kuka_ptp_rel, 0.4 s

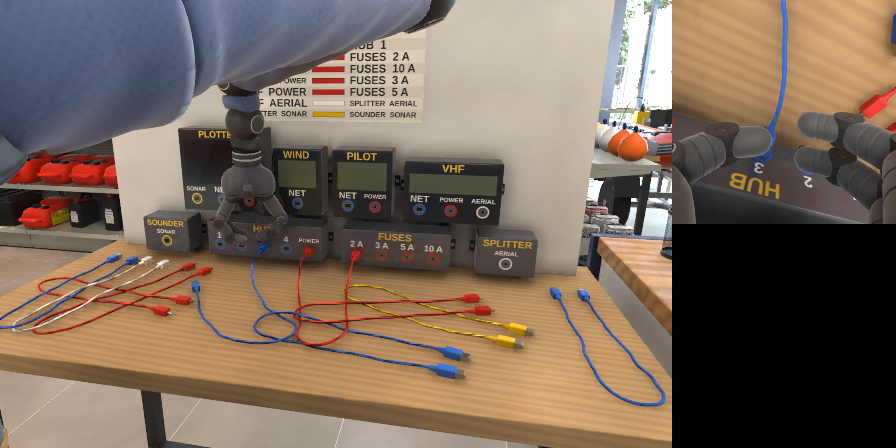R joints 105 26 -112 95 -69 7 48, 845 -79 76, 12 5 -99, -36 93 1, 18, tips 0 -21 159, 15 19 160, -15 20 160. Torso joints 651. Base. Camera -103 -538 413, 93 26 -28, 27 -96 0

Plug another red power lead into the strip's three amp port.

PTP_REL {A1 2.58, A2 0.99, A3 -2.32, A4 4.70, A5 3.80, A6 4.24, A7 -32.53}
GRIP(16.8)
SET_torso({t1 0.9})
